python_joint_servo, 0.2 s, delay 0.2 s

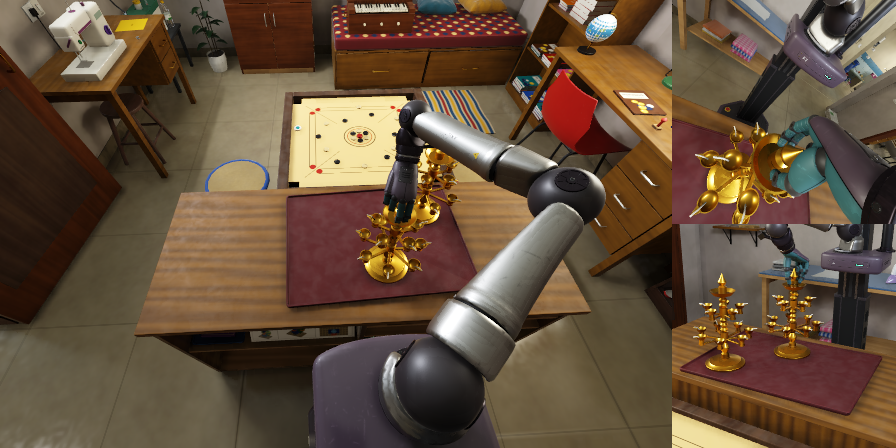R joints 48 74 77 77 134 -107 44, 488 -79 1087, 1 1 -100, -96 28 0, 35, tips 15 22 124, 24 72 125, 6 72 125, -10 40 66, -22 40 58. Torso joints 842. Base. Head -6 54. Camera 16 145 1717, 58 -6 -82, -10 -100 0
arm.servo_j([0.835, 1.297, 1.336, 1.347, 2.340, -1.876, 0.768])
arm.gripper.move(0.035)
arm.move_thumb(0.015, 0.022, 0.124)
arm.move_index(0.024, 0.072, 0.125)
arm.move_middle(0.006, 0.072, 0.125)
arm.move_ring(-0.010, 0.040, 0.066)
arm.move_little(-0.022, 0.040, 0.058)
torso.move(0.842)
base.move(0.000, 0.000, 0.000)
head.move(-0.099, 0.951)

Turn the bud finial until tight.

arm.servo_j([0.635, 1.014, 1.048, 1.543, 2.136, -1.786, -0.097])
arm.gripper.move(0.036)
arm.move_thumb(0.014, 0.022, 0.124)
arm.move_index(0.023, 0.073, 0.125)
arm.move_little(-0.021, 0.039, 0.060)
head.move(-0.099, 0.950)
